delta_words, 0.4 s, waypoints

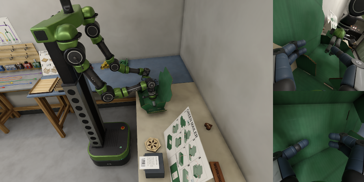R 53 972 1035, 1 87 49, -17 -48 86, 47, tips 0 -33 129, 12 32 130, -12 32 131. L 68 892 1153, 50 5 -87, -85 -19 -50, 64, tips 0 41 140, 12 -40 141, -12 -39 141. Base. Camera 992, -6 63 77, 100 10 0

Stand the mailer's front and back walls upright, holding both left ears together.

R left 2 down 9 tipaway 1 open 16t500479505i500500500m500500500 L left 21 down 12 near 4 tipleft 1 open 1t500500500i500500500m500499500 B500500500
